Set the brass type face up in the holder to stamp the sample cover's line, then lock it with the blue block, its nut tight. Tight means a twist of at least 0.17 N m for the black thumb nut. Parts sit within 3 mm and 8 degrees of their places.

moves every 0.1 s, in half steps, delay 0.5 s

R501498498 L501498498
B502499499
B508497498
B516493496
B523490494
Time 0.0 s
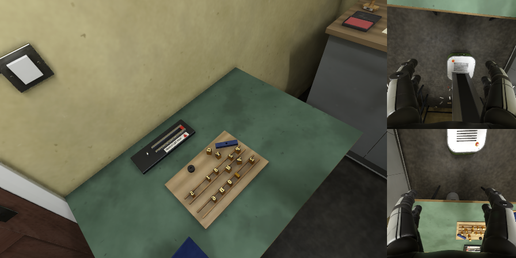C552 R595618294500600500429500429126t518426647i518574647m482574647r482426647e649583245 L533624235500600500571500571126t518574647i518426647m482426647r482574647e579587178

B531486491
B538483489
B544481488
B548479487
B552477486
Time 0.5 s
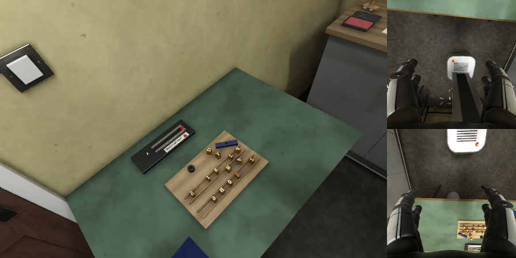C552 R595618296500600500429500430126t518426647i518574647m482574647r482426647e647583248 L532623237500600500571500570126t518574647i518426647m482426647r482574647e577586182

B556475485
R503500500 B558474484
B559473483
B558474484
B557475484
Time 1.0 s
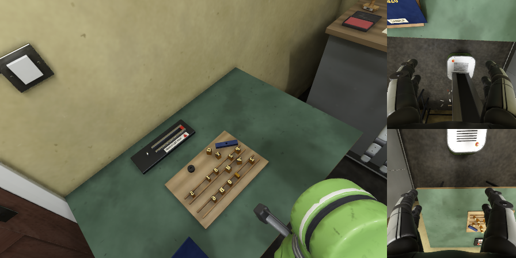C552 R591618320500600500426500433126t518426647i518574647m482574647r482426647e642583269 L526624263500600500574500567126t518574647i518426647m482426647r482574647e569586205

B555476485
B552477486
B547479487
B541482488
B535484490
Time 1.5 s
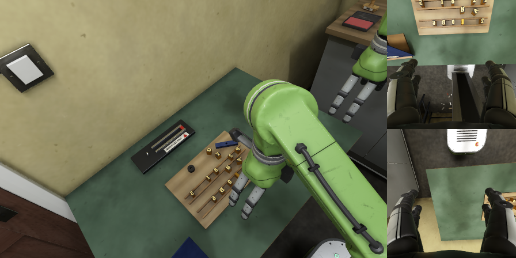C552 R587619357500600500422500437126t518426647i518574647m482574647r482426647e636583299 L519624305500600500578500563126t518574647i518426647m482426647r482574647e559586240

B529487492
B522491494
B513495496
hold
hold
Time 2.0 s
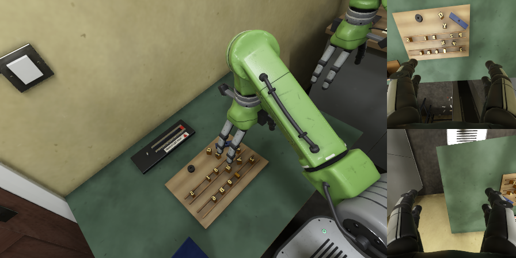C552 R586619385500600500419500441126t518426647i518574647m482574647r482426647e631583326 L515624336500600500581500559126t518574647i518426647m482426647r482574647e552586270

hold
hold
hold
hold
hold
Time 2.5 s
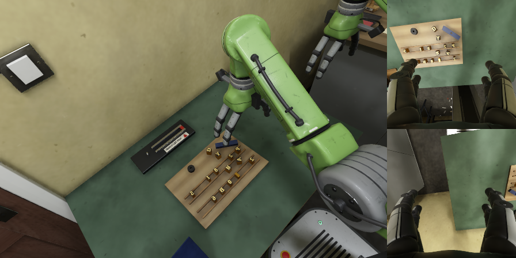C552 R586619394500600500418500443126t518426647i518574647m482574647r482426647e630583336 L515624346500600500582500557126t518574647i518426647m482426647r482574647e550586282

hold
hold
hold
hold
R501504498 L501504498
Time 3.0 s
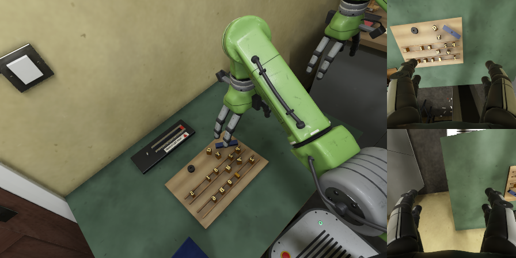C552 R586618393500600500418500443126t518426647i518574647m482574647r482426647e630583336 L515624345500600500582500557126t518574647i518426647m482426647r482574647e550586282

R500516500e499516502 L500514500e499516502
R500530500e499530502 L500530500e499530502
R501542498e500544500 L501544498e500542500
R501550498e500550500 L502552497e501550498
R501550498e500550500 L502550497e500550500
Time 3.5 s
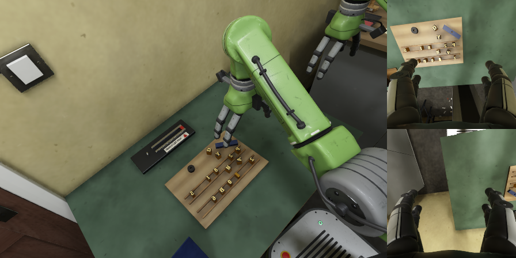C552 R586618393500600500418500443126t518426647i518574647m482574647r482426647e630583336 L515624345500600500582500557126t518574647i518426647m482426647r482574647e550586282

R501544498e500546500 L501544498e499546502
R501542498e500544500 L501542498e499544502
R501544498e500546500 L501544498e499544502
R501544498e500546500 L501544498e499544502
R501538498e500542500 L501538498e499542502
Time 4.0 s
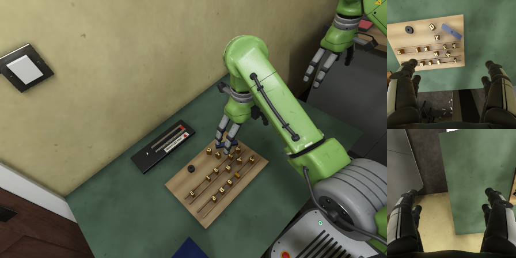C552 R586629393500600500418500443126t518426647i518574647m482574647r482426647e630592336 L515634345500600500582500557126t518574647i518426647m482426647r482574647e550595282

R501528498e497532501 L501528498e500534504
Re497518501 Le501518503
L501502498
hold
hold
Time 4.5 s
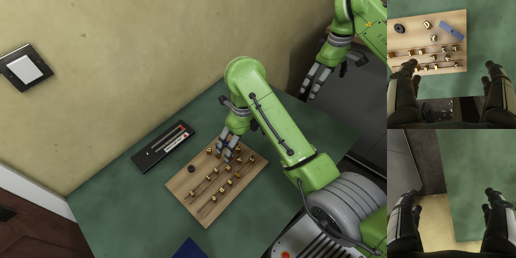C552 R586641393500600500418500443126t518426647i518574647m482574647r482426647e630604336 L515646346500600500582500557126t518574647i518426647m482426647r482574647e550607282

hold
E507503
E529515
E561532
E593549
E614559
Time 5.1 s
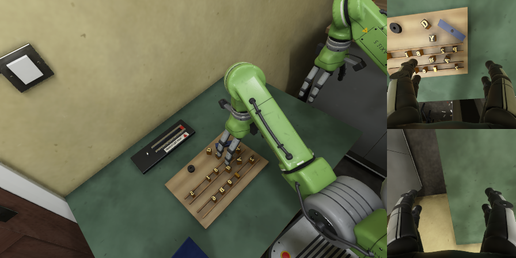C552 R586643393500600500418500443126t518426647i518574647m482574647r482426647e630608336 L515649345500600500582500557126t518574647i518426647m482426647r482574647e550612282

E618561
E603553
E570537
hold
hold
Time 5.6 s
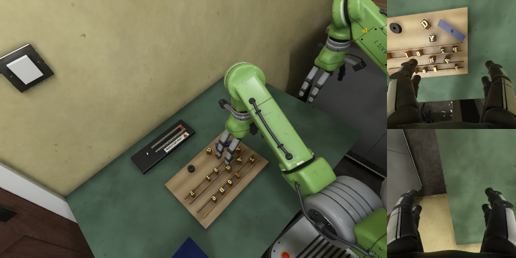C552 R586643393500600500418500443126t518426647i518574647m482574647r482426647e630608336 L515649346500600500582500557126t518574647i518426647m482426647r482574647e550612282

hold
R501500497
hold
hold
L495494498503490501500t500499500i500501500m500501500r500499500
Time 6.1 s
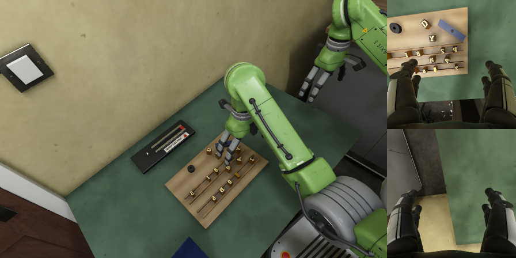C552 R586643393500600500418500443126t518426647i518574647m482574647r482426647e630608336 L515649345500600500582500557126t518574647i518426647m482426647r482574647e550612282

L487486494503478503500t500495500i500505500m500505500r500495500
L474482488504460505500i500505500m500505500r500495500
L465484485507442506500t500496500i500505500m500505500r500495500
L453490481504424505500t500497500i500503500m500503500r500497500
L445494478501412504500t500495501i500509502m500509502r500491502
L444498476502406506500t500500499i500501500m500501500r500499500
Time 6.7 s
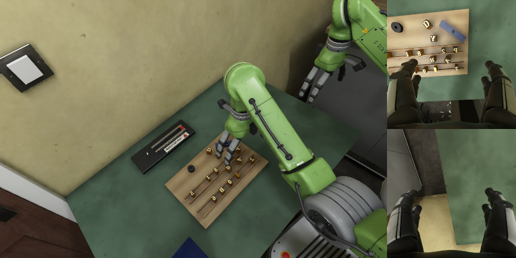C552 R586643393500600500418500443126t518426647i518574647m482574647r482426647e630608336 L514648345499600501579500561126t518573647i518427647m482427647r482573647e550612282

L447498477502404510500t500497501i500506501m500506501r500494501
L451496477499404520500t500490502i500516502m500516502r500484502
L456494480493406528500t500501500i500497499m500497499r500503499
L467494485486418537500t500504499
L475494490478432540500
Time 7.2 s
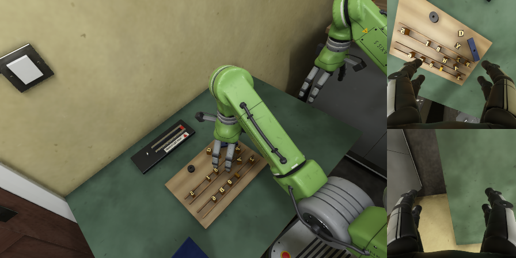C552 R586643393500600500418500443126t518426647i518574647m482574647r482426647e630608336 L502645341494600502527500596113t518565647i518437648m482437648r482564648e547613282

L485496493480452533500
L490496497485470523500
L497496499492486514500
hold
hold
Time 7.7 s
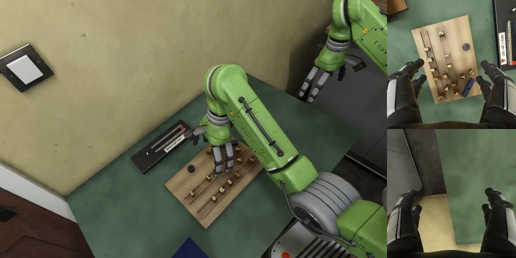C552 R586643393500600500418500443126t518426647i518574647m482574647r482426647e630608336 L490645335475596484448501586113t518565647i518436647m482436647r482564647e545615286

L501500497
hold
hold
hold
hold
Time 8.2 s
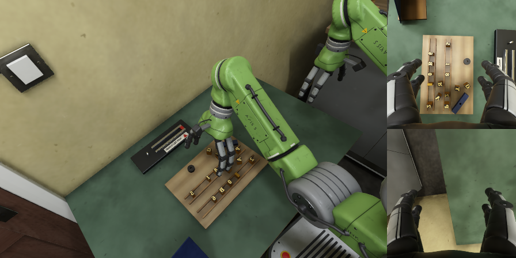C552 R586643393500600500418500443126t518426647i518574647m482574647r482426647e630608336 L488644335466589470432499574116t518566647i518434647m482434647r482566647e545613290

hold
L500498500499502498500t500497500i500502500m500502500r500498500
L500500500499504498500t500491500i500507500m500507500r500493500
L499500504501510497500t500488500i500512500m500512500r500488500
L498500507503514497500i500511500m500511500r500489500
L498498511504518494500t500494500i500511500m500511500r500489500
L498498511504520494500t500496500i500512500m500512500r500488500
L498500511504522494500t500495500i500512500m500512500r500488500
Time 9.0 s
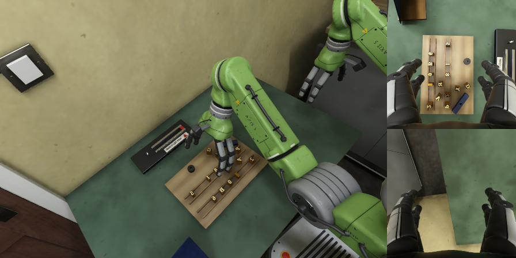C552 R586643393500600500418500443126t518426647i518574647m482574647r482426647e630608336 L488644335467589470433500574114t518565647i518435647m482435647r482565647e545613290

L498504511504522494500t500494500i500512500m500512500r500488500
L497506514504522494500t500492500i500512500m500512500r500488500
L497510514504522494500t500491500i500512500m500512500r500488500
L497512514504522494500t500491500i500512500m500512500r500488500
L498514511502522495500t500490500i500512500m500512500r500488500
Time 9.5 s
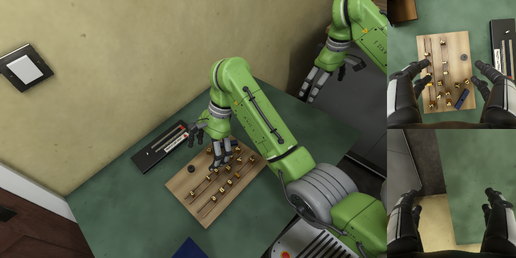C552 R586643393500600500418500443126t518426647i518574647m482574647r482426647e630608336 L487644337467591476443501582084t518552647i518452647m482452647r482548647e544614290

L498516511502522495500t500488500i500512500m500512500r500488500
L498516513504522492500t500488500i500506500m500506500r500494500
L498518513504522492500t500487500i500504500m500504500r500496500
L498518513502522493500t500496499i500506498m500506498r500494498
L497518514502522495500t500489496i500518493m500518493r500482493
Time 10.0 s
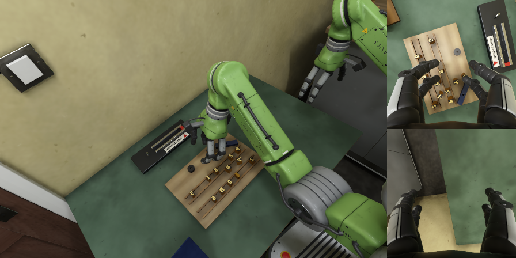C552 R586643393500600500418500443126t518426647i518574647m482574647r482426647e630608336 L486646342468594486461501592054t518540647i518470647m482470647r482530647e543618290

L497518514502522493500t500498500i500501500m500501500r500499500
L498518513502522493500t500492498i500506498m500506498r500494498
L498516513502522493500t500501501i500491503m500491503r500509503
L498518513502522493500t500501501
L499514515500522494500
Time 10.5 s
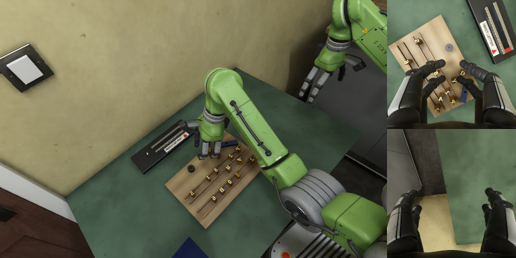C552 R586643393500600500418500443126t518426647i518574647m482574647r482426647e630608336 L485651345472596493478501598026t518523647i518480647m482480647r482520647e542621291

L499512515500522494500
L499512515500522494500
L498510513500522494500
L498508511500520494500
L500504511501516496500
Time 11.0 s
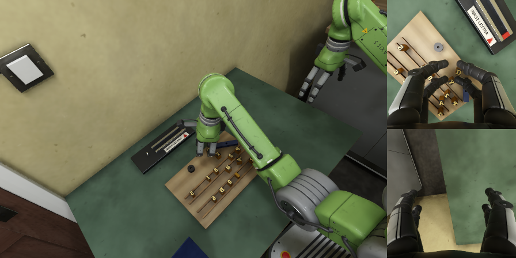C552 R586643393500600500418500443126t518426647i518574647m482574647r482426647e630608336 L484656350477597499498501600014t518517645i518486645m482486645r482514645e540622292

L501502508501512497500
L501502504501508497500
hold
hold
hold
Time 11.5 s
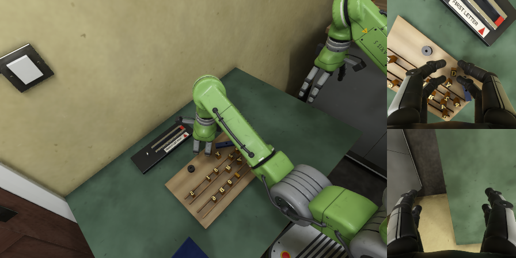C552 R586643393500600500418500443126t518426647i518574647m482574647r482426647e630608336 L484660354483599502519501598020t518519646i518482646m482482646r482518646e538622294

hold
hold
hold
hold
L501510497
L501522497501502502500
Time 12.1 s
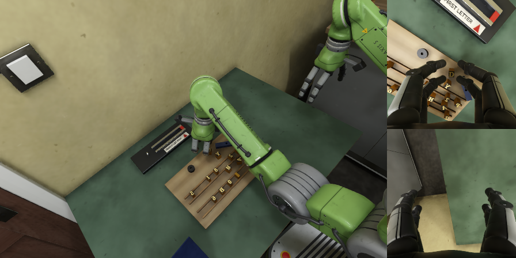C552 R586643393500600500418500443126t518426647i518574647m482574647r482426647e630608336 L483661356486599504526500597021t518519646i518482646m482482646r482518646e537621295

L501526497
L502522499
L502514499
L502506499
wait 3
Lt500495500i500504500m500504500r500496500
